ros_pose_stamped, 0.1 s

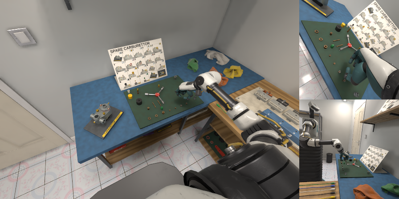R 447 -456 97, 0 1 -100, 87 49 0, 6, tips 18 32 106, 18 62 108, 7 44 74, -10 40 66, -21 40 59. Base. Head -26 49. Camera 66 -40 694, 58 -28 -76, -43 -90 0
pose: {position: {x: 0.4472, y: -0.4557, z: 0.0972}, orientation: {x: -0.503, y: -0.864, z: -0.003, w: 0.002}}
gripper: {position: 0.0057}
thumb: {thumb_x: 0.0179, thumb_y: 0.0322, thumb_z: 0.1062}
index: {index_x: 0.0183, index_y: 0.0618, index_z: 0.1083}
middle: {middle_x: 0.0066, middle_y: 0.0439, middle_z: 0.0736}
ring: {ring_x: -0.0096, ring_y: 0.0402, ring_z: 0.0656}
little: {little_x: -0.0211, little_y: 0.0395, little_z: 0.0595}
base: {forward: 0.0000, left: 0.0000, turn_left: 0.000}
head: {pan: -0.448, tilt: 0.851}

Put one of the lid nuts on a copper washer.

pose: {position: {x: 0.4454, y: -0.4663, z: 0.0605}, orientation: {x: -0.514, y: -0.858, z: -0.003, w: 0.001}}
gripper: {position: 0.0058}
thumb: {thumb_x: 0.0179, thumb_y: 0.0316, thumb_z: 0.1066}
middle: {middle_x: 0.0066, middle_y: 0.0439, middle_z: 0.0737}
ring: {ring_x: -0.0096, ring_y: 0.0406, ring_z: 0.0658}
little: {little_x: -0.0208, little_y: 0.0396, little_z: 0.0595}
head: {pan: -0.446, tilt: 0.851}
